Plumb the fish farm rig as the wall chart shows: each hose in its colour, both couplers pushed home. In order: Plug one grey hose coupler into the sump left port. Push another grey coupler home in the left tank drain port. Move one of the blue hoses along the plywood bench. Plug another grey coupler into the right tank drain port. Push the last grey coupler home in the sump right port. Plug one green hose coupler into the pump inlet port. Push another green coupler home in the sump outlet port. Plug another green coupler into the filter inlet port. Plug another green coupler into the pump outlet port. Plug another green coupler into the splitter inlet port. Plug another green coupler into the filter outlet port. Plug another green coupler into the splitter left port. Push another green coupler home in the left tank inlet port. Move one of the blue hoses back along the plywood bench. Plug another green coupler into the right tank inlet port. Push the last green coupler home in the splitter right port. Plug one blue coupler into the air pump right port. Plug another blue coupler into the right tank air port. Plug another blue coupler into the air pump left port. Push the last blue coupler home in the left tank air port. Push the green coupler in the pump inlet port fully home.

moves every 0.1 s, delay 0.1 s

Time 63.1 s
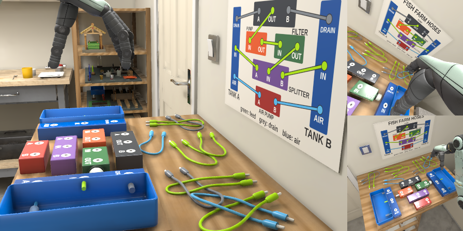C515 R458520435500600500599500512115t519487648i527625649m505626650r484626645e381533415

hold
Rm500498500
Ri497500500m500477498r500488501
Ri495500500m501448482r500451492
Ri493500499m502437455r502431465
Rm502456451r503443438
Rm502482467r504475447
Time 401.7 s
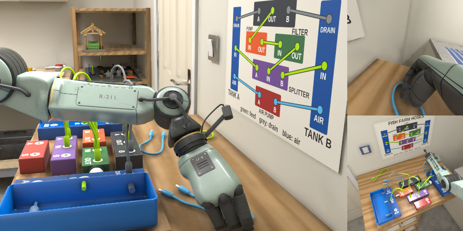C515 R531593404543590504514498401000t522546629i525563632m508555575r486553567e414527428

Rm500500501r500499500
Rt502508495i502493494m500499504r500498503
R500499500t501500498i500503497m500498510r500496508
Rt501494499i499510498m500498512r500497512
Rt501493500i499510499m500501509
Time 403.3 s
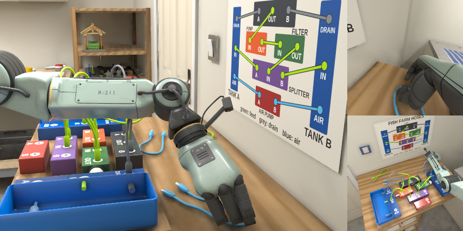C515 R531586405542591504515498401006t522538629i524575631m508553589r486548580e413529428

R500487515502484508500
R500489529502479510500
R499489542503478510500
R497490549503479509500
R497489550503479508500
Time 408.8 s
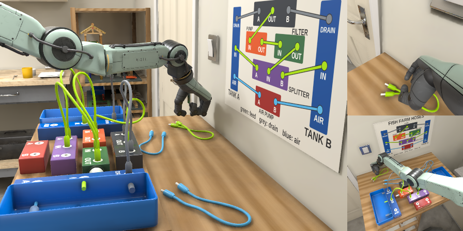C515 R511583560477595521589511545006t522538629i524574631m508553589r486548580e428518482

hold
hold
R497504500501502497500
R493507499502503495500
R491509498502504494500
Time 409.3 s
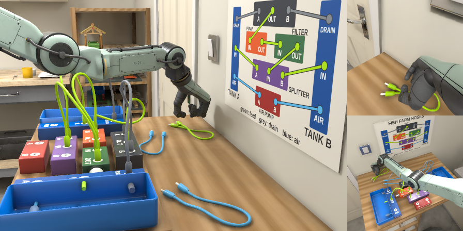C515 R510584560481596522590508543006t522538629i524574631m508553589r486548580e426521481

R492509498502504493500
R493510498502504495500
R495510499501503496500
R497510500
R498510500
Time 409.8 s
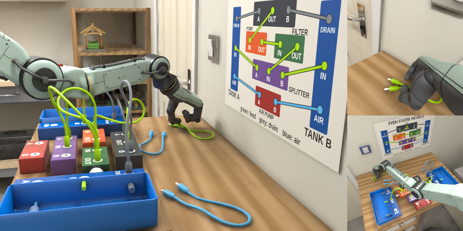C515 R507589559492596526593497538006t522538629i524574631m508553589r486548580e416535477

R500505500501500500500
hold
hold
hold
Rt500502500i500498500
Rt500505500i500495500
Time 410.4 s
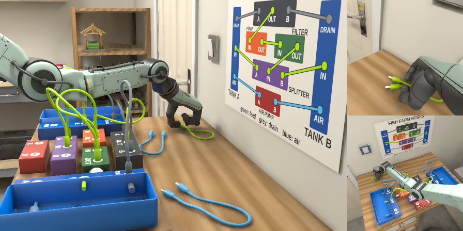C515 R506591559492596527593497538006t522538629i524574631m508553589r486548580e416536477

Ri500495500
Rt500504500i500494500
Rt500503500i501494500
Rt500503500i501494500
Rt500503500i501494499
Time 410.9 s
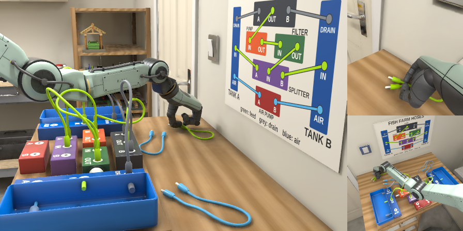C515 R506591559492596527593497538000t522545629i525565631m508553589r486548580e416536477

Rt500504500i501495499
Rt500505499i501495498
Rt500502499i500499499
Rt501510494i501490493m500500499r500500498
Rt503519488i504482487m500500496r500500496
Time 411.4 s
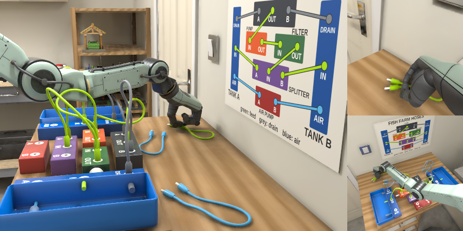C515 R506591559492596527593497538000t522546630i525564632m508553589r486548579e416536477

Rt505526483i506476481
Rm500500496r500500496
Rm500500496r500500497
R500499500i506476481m500500496r500500497
R500492500m500500496r500501497
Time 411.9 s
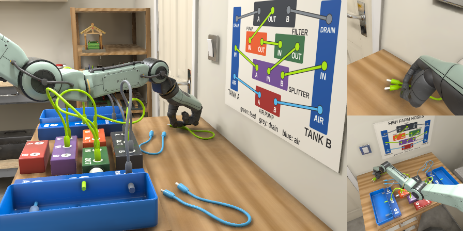C515 R506591559492596527593497538000t522547630i525563632m508553582r486548573e416536477

R500484500m500500496r500501497
R501477500m500500496r500501497
R500475500m500500497r500501497
R500478500m500501497
R500484500r500501498
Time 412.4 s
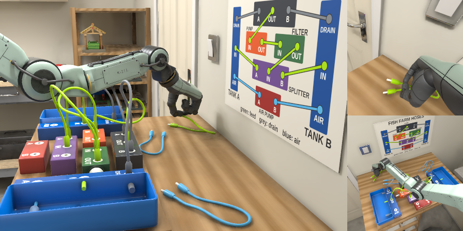C515 R506580559493596527593497538000t522547630i525563632m508553576r486550569e416536477

R500491500r500502499
hold
hold
hold
hold
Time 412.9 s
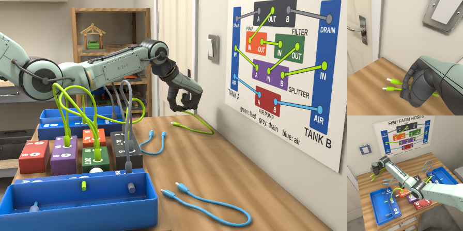C515 R506577559492596527593497538000t522547630i525563632m508554575r486552567e416536477

hold
hold
hold
R500498500
R500491500
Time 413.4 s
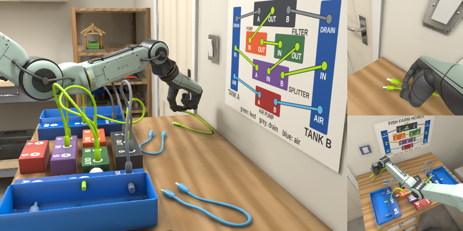C515 R506577559492596527593497538000t522547630i525563632m508554575r486552567e416535477

R500482500
R500475500499499500500
R501472500499497500500
R501470500499493499500
R502469499498489497500
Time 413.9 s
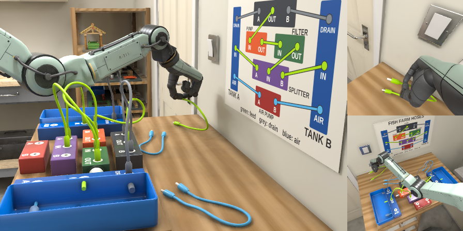C515 R507564559492596525590496543000t522547630i525563632m508554575r486552567e419532478

R502467498498487496500
R502465497498486496500
R503464496499485496500
R502465494500486495500
R502467492501487494500
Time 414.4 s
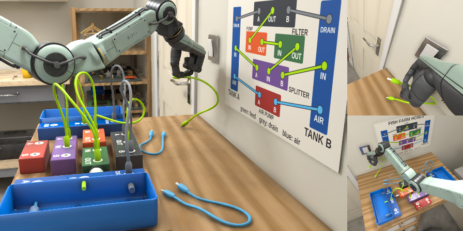C515 R508546558494598521577491563000t522547630i525563632m508554575r486552567e424526479

R503470490503487494500
R505473489505488493500
R506478488506490492500
R507483489506492492500
R507487491505494493500
